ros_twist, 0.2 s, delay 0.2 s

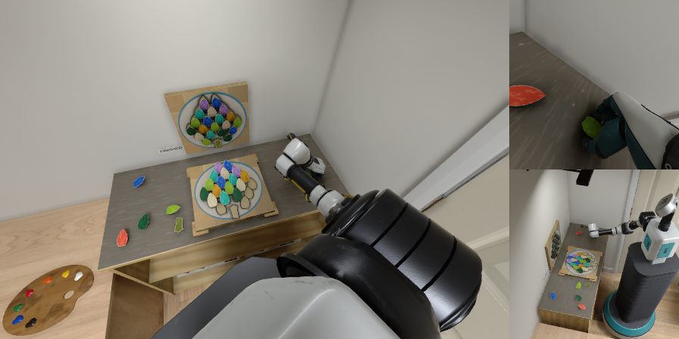R 303 -586 15, 2 2 -100, -46 -89 -2, 26, tips 15 18 124, 15 77 125, 6 43 74, -9 40 66, -21 39 60. Base. Head -40 52. Camera 48 -54 746, 47 -39 -79, -64 -77 0

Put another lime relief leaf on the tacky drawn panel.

twist: {linear: {x: 0.000, y: 0.000, z: 0.000}, angular: {x: 0.00, y: 0.00, z: 0.00}}
gripper: {position: 0.018}
thumb: {thumb_x: 0.000, thumb_y: 0.007, thumb_z: 0.000}
index: {index_x: 0.000, index_y: -0.006, index_z: 0.000}
middle: {middle_x: 0.000, middle_y: 0.000, middle_z: 0.000}
ring: {ring_x: 0.000, ring_y: 0.000, ring_z: 0.000}
little: {little_x: 0.000, little_y: 0.000, little_z: 0.000}
cmd_vel: {linear: {x: 0.000, y: 0.000}, angular: {z: 0.00}}
head: {pan: 0.00, tilt: 0.00}
